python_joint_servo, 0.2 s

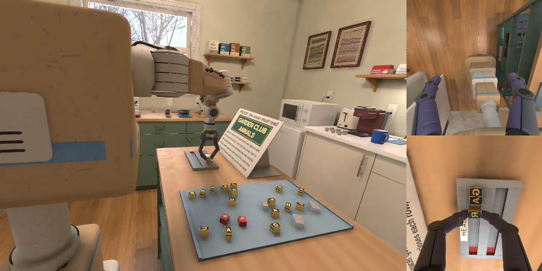R joints 87 50 -109 51 -71 11 4, 425 -532 44, 0 0 -100, 1 100 0, 18, tips 0 -17 145, 0 18 146. L joints 126 2 -109 81 -78 37 -102, 400 89 281, 0 0 -100, 0 -100 0, 126, tips 0 75 146, 0 -74 147. Torso joints 574. Base. Camera -433 -235 416, 92 -28 -27, -28 -96 6
right.servo_j([1.521, 0.871, -1.901, 0.895, -1.247, 0.194, 0.069])
right.gripper.move(0.018)
right.move_thumb(0.000, -0.017, 0.145)
right.move_index(0.000, 0.018, 0.146)
left.servo_j([2.196, 0.027, -1.906, 1.419, -1.363, 0.654, -1.786])
left.gripper.move(0.126)
left.move_thumb(0.000, 0.075, 0.146)
left.move_index(0.000, -0.074, 0.147)
torso.move(0.574)
base.move(0.000, 0.000, 0.000)

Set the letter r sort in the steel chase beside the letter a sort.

right.servo_j([1.520, 0.887, -1.891, 0.929, -1.247, 0.179, 0.084])
right.gripper.move(0.003)
right.move_thumb(0.000, -0.003, 0.139)
right.move_index(0.000, -0.003, 0.137)
